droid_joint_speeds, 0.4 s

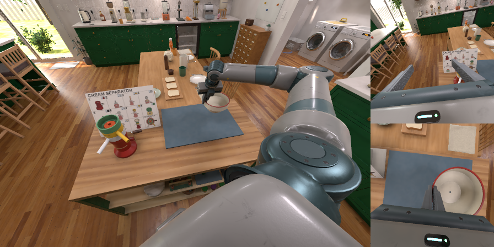R joints 73 78 -79 115 -114 78 65, 561 -521 218, 32 -16 -94, -44 -90 0, 4. L joints 88 68 -38 132 77 -85 -136, 563 321 616, 85 -23 -47, -28 -96 -3, 128. Torso joints 774. Base. Head -36 48. Camera 118 -47 717, 54 -39 -75, -59 -81 0

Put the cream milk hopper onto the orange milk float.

[0.22, -0.33, 0.06, 0.18, 0.13, 0.29, 0.08, 1.00, 0.01, 0.00, 0.00, 0.00, 0.00, -0.01, 0.00, 0.00, -0.003, 0.000, 0.000, 0.000, 0.00, 0.00]
